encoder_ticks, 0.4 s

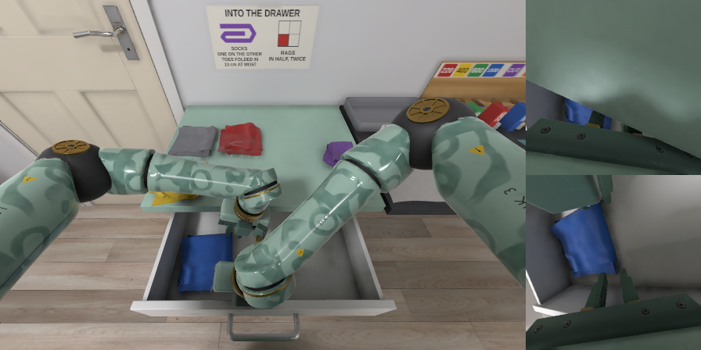R joints 109 0 -124 122 -150 60 -56, 344 70 689, 14 36 -92, 4 -93 -35, 23. L joints 95 12 -105 96 -143 115 50, 466 76 686, -1 34 -94, 0 -94 -34, 23. Torso joints 165. Base. Head 0 49. Camera 228 0 1192, 66 0 -75, 0 -100 0
3285,2048,633,3438,344,2730,1412,23,3134,2183,849,3142,426,3361,2615,23,165,0,0,2048,2047,2602

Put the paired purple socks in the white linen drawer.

3337,2076,649,3490,390,2740,1397,26,3160,2156,873,3135,453,3383,2608,26,165,0,0,2048,2047,2602
